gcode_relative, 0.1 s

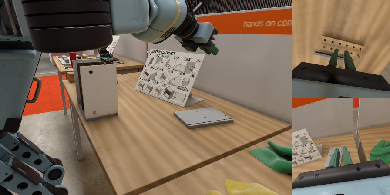R 594 -392 1083, 86 8 -50, 9 -100 0, 14. L 505 506 848, 0 -1 -100, -100 -2 0, 20. Base. Camera 118 -834 1139, 45 83 -33, 88 -48 1

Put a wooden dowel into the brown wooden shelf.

T2 G91 G1 X1.2 Y5.1 Z-3.6 A0.2 B-0.2 C-0.8 S20.0
